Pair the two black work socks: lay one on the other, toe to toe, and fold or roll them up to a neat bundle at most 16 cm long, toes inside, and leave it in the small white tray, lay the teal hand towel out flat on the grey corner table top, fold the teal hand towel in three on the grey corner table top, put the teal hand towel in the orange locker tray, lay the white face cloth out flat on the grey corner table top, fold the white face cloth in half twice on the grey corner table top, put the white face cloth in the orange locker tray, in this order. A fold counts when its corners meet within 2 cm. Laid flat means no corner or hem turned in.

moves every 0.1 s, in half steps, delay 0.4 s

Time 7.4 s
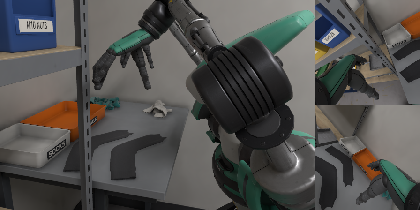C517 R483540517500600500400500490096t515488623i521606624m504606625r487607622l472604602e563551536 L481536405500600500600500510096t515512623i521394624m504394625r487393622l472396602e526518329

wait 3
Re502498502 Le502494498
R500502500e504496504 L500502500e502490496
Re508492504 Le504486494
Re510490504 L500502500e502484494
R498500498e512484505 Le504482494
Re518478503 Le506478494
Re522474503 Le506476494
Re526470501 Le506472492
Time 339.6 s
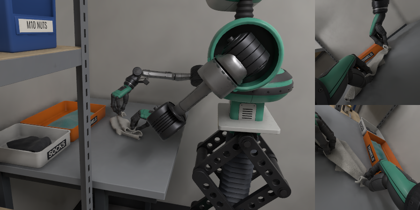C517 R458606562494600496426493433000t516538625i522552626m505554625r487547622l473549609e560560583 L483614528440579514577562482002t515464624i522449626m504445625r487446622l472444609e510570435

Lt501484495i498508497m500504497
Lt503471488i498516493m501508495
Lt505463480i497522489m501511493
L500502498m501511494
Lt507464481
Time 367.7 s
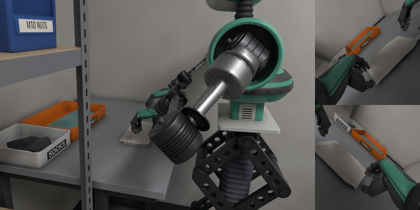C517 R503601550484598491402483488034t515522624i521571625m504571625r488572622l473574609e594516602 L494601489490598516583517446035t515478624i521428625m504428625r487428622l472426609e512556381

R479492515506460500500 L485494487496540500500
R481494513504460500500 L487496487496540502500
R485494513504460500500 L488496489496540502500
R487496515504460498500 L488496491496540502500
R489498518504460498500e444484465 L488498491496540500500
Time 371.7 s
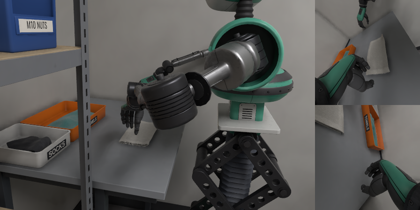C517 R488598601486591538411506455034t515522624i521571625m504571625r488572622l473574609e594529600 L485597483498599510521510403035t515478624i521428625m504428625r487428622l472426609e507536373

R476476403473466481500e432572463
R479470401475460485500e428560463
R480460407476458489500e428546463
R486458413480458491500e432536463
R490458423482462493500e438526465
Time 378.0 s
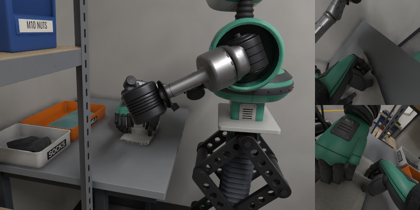C517 R475613519513599497477500403024t516523625i521562626m504562625r488561622l472562609e551572564 L501614517487599504477500403024t514475625i520435626m504437626r487440622l473438609e494549410

Ri500498499m500496500r500494500l500495500 Lt501492499i500507499m500507499r500506500l500505500
Rm499495500r500494500l501495500 Lt501496499i500504499m500507499r500506500l500505500
Rm499495500l501496500 Li500502499m500508499l500504500
Rm500495500 Lt502487497i500506498m500504498l500502500
Rt501519495i499492497m501497498r500501499l500501500 Lt504473491i499513495m501507495
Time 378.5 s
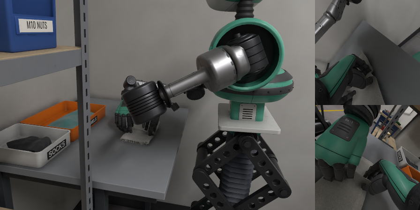C517 R475613519513599497477500403015t515526625i521556626m505556625r487552622l472554609e551572564 L501614517487599504477501403012t514470625i521441626m504445627r487447622l472446609e494549410

Rt502533489i498485494m501494496l500501500 Lt506460483i499520492m501510493
Rt504542481i498479490m501491494 Lt507460480i499521490m501512493
Rt504539482m500490495 Lt508462481
Li498520490
Ri498479491m500489496r500499500l500499500 Li499521491
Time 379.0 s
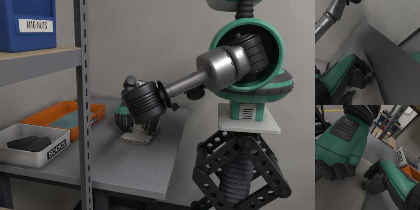C517 R475613519513599497477500403009t516530624i521555625m504553625r487548621l473550609e551572564 L501614517486599504477500403005t512466624i521444625m503447626r487452622l472451609e494549410

Rt503536482 Lt509463482m503514494
Rt503537482i498478490m502489495l500499500 Lt509463481
Ri497477490m502489495 Lt510462481i500522490m504514493
R500504502t503538482 L498504498t510461481
R500486500t503538481m501488494 L496482496m504514493
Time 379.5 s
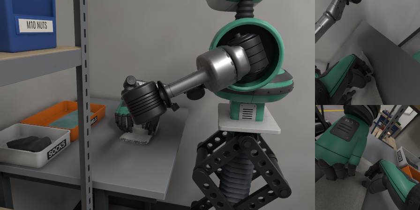C517 R475613519513599497477500403004t518534624i522554626m503552625r487548621l473550609e551572564 L501614517487599504477501403003t510464624i520445625m501447626r487452622l472451609e494549410

R498462498t503539481i498477489 L496458492
R496444492498500500500m499488494 L495438488i499523490m504515493
R495436482496500500500 L497430478498500500500t510461480
R492430462490500502500 L494426458492500502500
R487424443484500505500i498476489 L489422437486500503500e492442458
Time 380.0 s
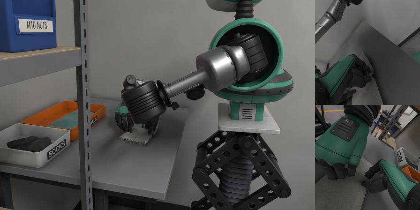C517 R476611519513599497477500403004t518533624i521553626m508551625r487547621l473549609e551572564 L501612516487599503477500403003t510464624i520445626m501447627r487452622l472451609e493548409

R485422431478500505500 L486422423482500503500e496436450
R483422427478500505500m499487494 L484424419482500503500
R483430425478500505500t502538480 L484430415482500503500
R484440423476500505500 L482438411480500503500
R482462417472500507500i497474488 L482462409476500503500
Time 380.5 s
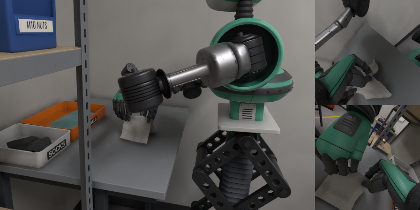C517 R473592508511598486478489403003t518535624i521554627m506552626r487547621l473549609e546570561 L498592504484599496477492403002t512464624i523447626m509447627r487451623l472451609e491535399

R482490417468500509500e496516462 L482488415474500503500
R488518451474502507500e509514486 L490516450480500503500
R498532496484502503500e520514509 L498532494486500501500
R508534540t501538481 L508534538
R515530567 L515528565e469512567
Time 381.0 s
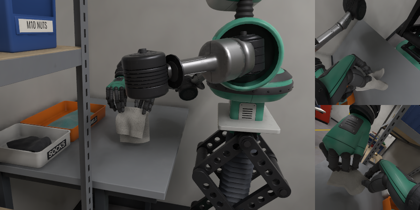C517 R469579489507594467479469407002t519535624i522554627m508552627r487547621l473549609e541570554 L494580483481596481478477405002t512464624i523447626m509447627r487450623l472451609e494526387

R516524577 L518522577e470512577
R518526577m497486492 L518524577e474514579
R518532577 L520530577e480520581
R518534579m498485492 L518534579e484522581
R518536581t502538480 L520534581
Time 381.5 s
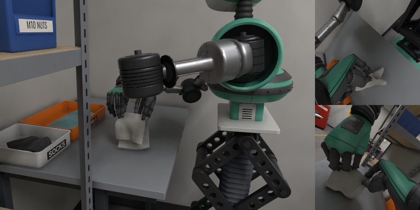C517 R470586493504591458479459411002t519536624i522554627m508552627r487547621l473549609e546574555 L494586487480594473478469408002t512464624i523447626m509447627r487450623l472451609e492527392

R518538581m500486493 L520536583
R518538579 L520538581
R518540577t501539480 L520540579
R519542575 L518542577
R517544571 L519542573
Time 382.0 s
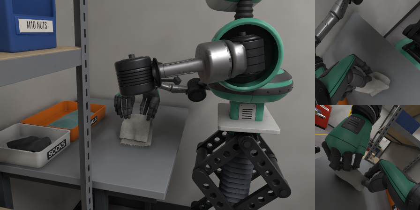C517 R474594513504591458479459411001t520536624i522554627m508551626r487547621l473549609e554574563 L499594506480594472478468408002t512464624i523447626m509447627r487450623l472451609e487532413

R515542563500498500500 L517540565
R514538553 L514538555
R512530547500500500500 L512532549
R510526545 L512526547
R510518545 L514516549
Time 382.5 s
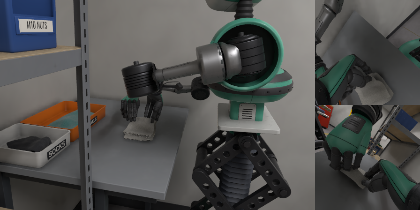C517 R479605532504591458479459411001t519536625i522554627m506550627r487547621l473549609e560573569 L503604525480594472478468408002t512464624i523447626m509447627r487450623l472451609e489539433

R510510547 L512508547e526524541
R512508547 L512504547e530532537
R510508543 L510504543e532532536
R507508528 L507504528e521518523
hold
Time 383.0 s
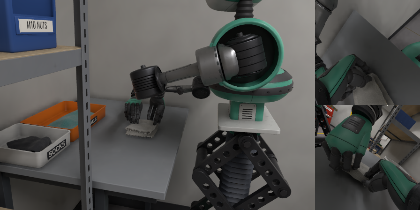C517 R481611543504590457480459411001t519536625i522554627m506551627r487547621l473549609e561572571 L506611537480594473478468408002t512464624i523447626m509447627r487450623l472451609e494543446

hold
hold
hold
R498478494512500497500 L498474494504500498500
R497450486522500495500 L497450488510500496500
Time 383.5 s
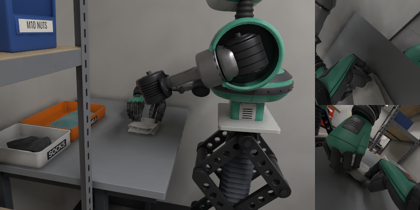C517 R483611551504590457480459411001t519536625i522554627m506551627r487547621l473549609e562570574 L508611544479594473478469408002t512464624i522447626m509447627r487450623l472451609e500548453

R493432478528500493500 L495434482514498497500
R493428474528500493500 L495434476514498497500
R491420468528500493500 L491426468518500497500
R490416461528500493500 L490422461524500495500
R486414453530500493500 L488418455528500493500
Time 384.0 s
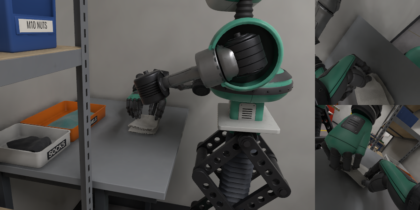C517 R483605549506594466479468408001t519536625i522554627m506550627r487547621l473549609e563569575 L508605543481596478477474406002t512464624i523447626m509447627r487450623l472451609e498547449

R486422449530500493500 L488426449528500491500
R486452445524500495500 L488452445524500493500
R488486445516500497500 L488484445516500495500
R490512451506500498500 L490510451504500498500e503502440
R490522457494500502500 L492522458494500502500
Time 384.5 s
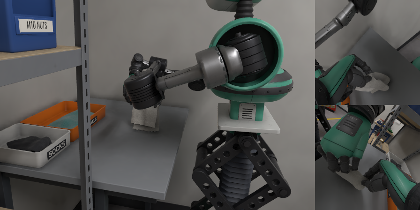C517 R480584539513599494477497403001t519535625i522553627m506549626r487547621l473549609e554562578 L505584533486599500477497403002t512464624i523447626m509446628r487450623l472451609e491546427

R492526460486500503500 L492524460486500503500
R492526460482500503500 L492522460482500503500
R490520457480500505500 L490516457480500503500
R490518455478500505500 L490514455478500505500
R490514455480500505500 L490510455478500505500
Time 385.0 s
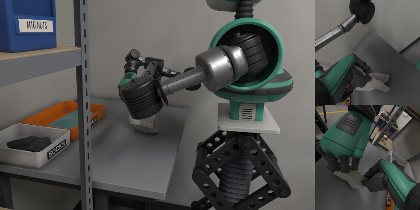C517 R478585527513599497477500403001t519535625i522553626m506549626r487547621l473549609e549564573 L503585521486599503477500403002t512463624i523447626m509446628r487450623l472451609e492546413

R490514457480500505500 L492508458478500505500
R490510461480500505500 L492506460478500503500
R492508464480500505500 L494504464480500503500
R495504478 L497502478
L500498492494500502500
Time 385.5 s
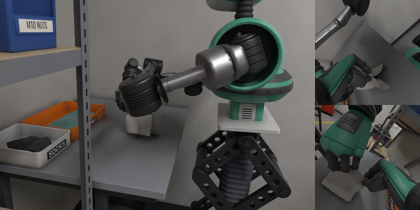C517 R475589517510598481478484404001t519536625i522553627m506549626r487547621l473549609e550568568 L500589511483598487477484404002t512464624i522447626m509447628r487450623l472451609e491544411

R500500500 L500498498
hold
hold
hold
hold
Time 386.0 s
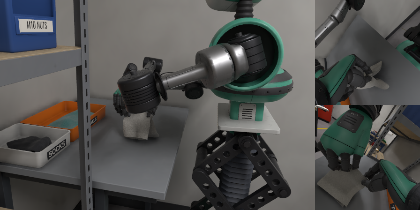C517 R474591510508595471479473406001t519536625i522554627m506550627r487547621l473549609e550571564 L499589504481595476478472407002t512464624i522447626m509447628r487449623l472451609e490541410

hold
hold
hold
hold
hold
